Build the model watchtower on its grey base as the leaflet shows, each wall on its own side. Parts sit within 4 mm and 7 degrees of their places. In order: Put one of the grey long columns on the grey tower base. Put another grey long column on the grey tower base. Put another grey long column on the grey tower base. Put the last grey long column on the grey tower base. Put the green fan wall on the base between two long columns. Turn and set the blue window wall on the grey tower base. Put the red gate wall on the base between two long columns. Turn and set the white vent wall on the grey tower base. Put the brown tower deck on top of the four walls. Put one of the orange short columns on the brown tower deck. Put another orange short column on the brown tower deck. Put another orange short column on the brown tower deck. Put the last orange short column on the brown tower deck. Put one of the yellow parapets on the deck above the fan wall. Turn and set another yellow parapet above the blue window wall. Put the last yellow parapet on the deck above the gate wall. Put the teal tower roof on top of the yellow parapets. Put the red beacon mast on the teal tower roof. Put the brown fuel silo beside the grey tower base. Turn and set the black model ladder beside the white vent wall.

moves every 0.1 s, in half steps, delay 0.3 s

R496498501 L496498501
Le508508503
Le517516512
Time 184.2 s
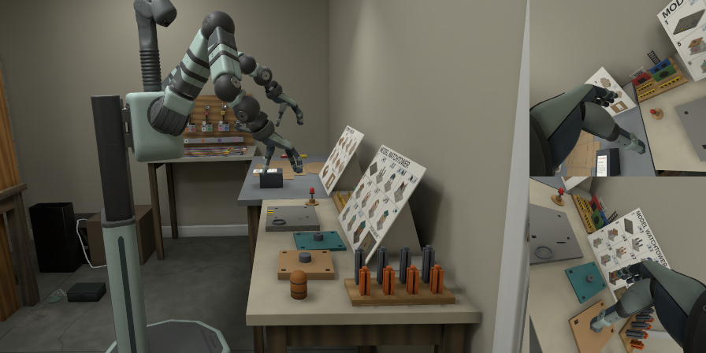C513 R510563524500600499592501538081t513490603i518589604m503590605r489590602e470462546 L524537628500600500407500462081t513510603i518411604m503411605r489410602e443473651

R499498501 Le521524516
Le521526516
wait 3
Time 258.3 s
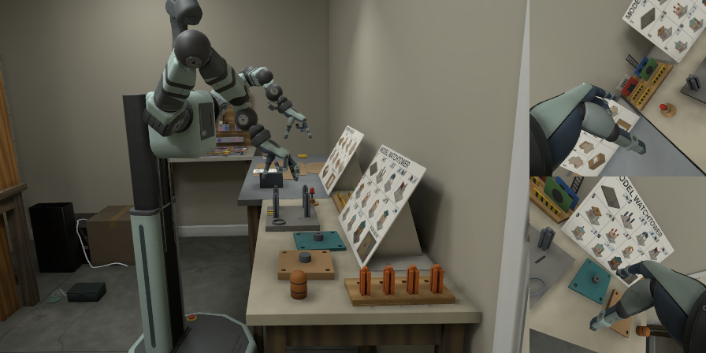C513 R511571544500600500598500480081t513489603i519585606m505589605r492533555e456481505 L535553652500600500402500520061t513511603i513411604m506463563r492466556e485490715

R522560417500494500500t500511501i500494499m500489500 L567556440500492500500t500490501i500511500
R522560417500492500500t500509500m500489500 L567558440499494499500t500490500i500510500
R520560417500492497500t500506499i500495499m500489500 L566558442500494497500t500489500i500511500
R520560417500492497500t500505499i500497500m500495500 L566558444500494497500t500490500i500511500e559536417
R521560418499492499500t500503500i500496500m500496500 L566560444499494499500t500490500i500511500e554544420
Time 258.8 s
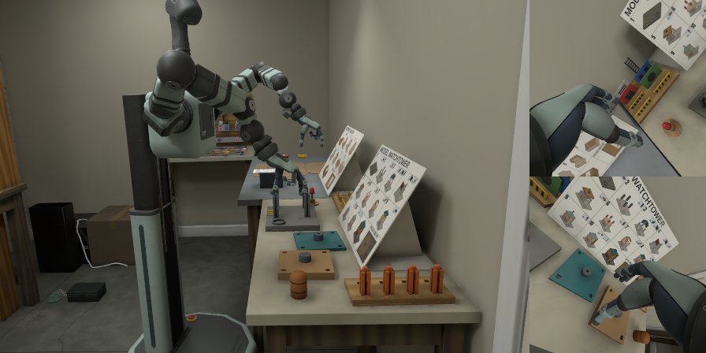C513 R517582525499600500599501485063t513500606i520576606m505577605r492533555e446498491 L551564639499600500401499515042t513500605i513427605m506463562r492466556e502488696

R521560421499492499500t500504500i500496500 L567560443499492499500t500491500i500511500e547548416
R521558427499492499500t500503500i500496500 L567560443500492500500t500491500i500506500
R516554439500494500500t500504500 L566558444500494500500t500491500i500505500
R510540462500496500500t500501500i500499500m500499500 L560554450499494499500t500499499i500503499
R505526482t500505500i500497500m500497500r500500499 L550550460499494499500t500495498i501508498m500500499r500500499
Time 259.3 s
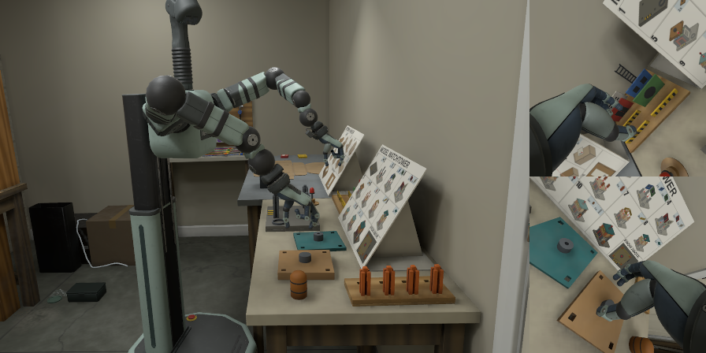C513 R522598504500600500600500491050t513507605i520570606m505568605r492533555e443508487 L568579624500600500400500509021t513486605i513442606m506463562r492466556e513497677

R500510494t500501500i500499500m500501500r500500501 L533540474t500498500i500501500m499500500r500500499
Rt500501500m500501500 L519526488t500497501i500498501r499500500
Rr500500501 L506512497t500497501r500500501
Lt500498499i500501499r500500501
Lt500498500i500499500
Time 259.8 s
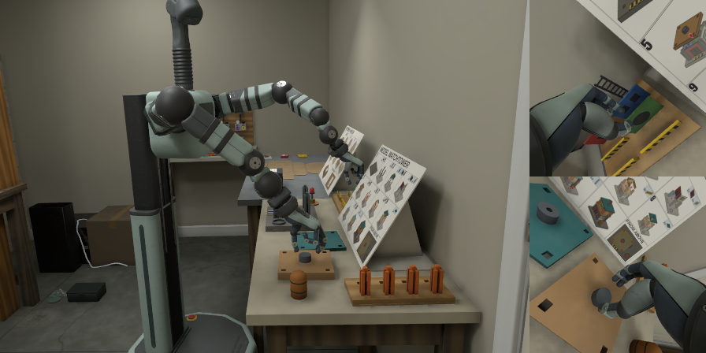C513 R525608493499600500600501494043t513511605i520567606m505566605r492533555e448513488 L583594611499600500400499504009t513478604i513450604m505463562r492466555e519510657

hold
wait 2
R499498504
hold
R499496504
hold
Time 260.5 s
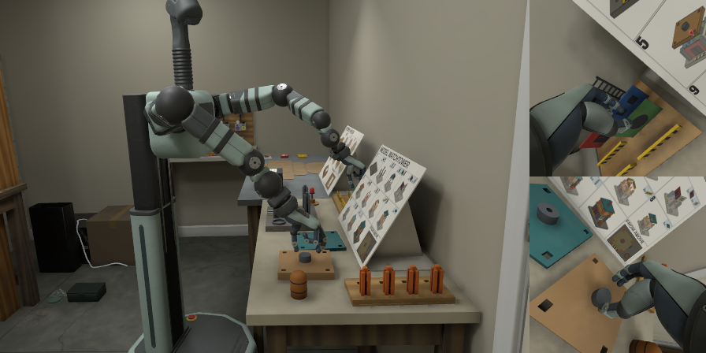C513 R525608494499600500600501494044t513511605i520567606m505567605r492533556e448513488 L584595611500600500400500504007t513475605i513447605m505463562r492466556e519512656

L499498501
R499498501 L499500501
L500512506499498499500
L501528510
L501536510
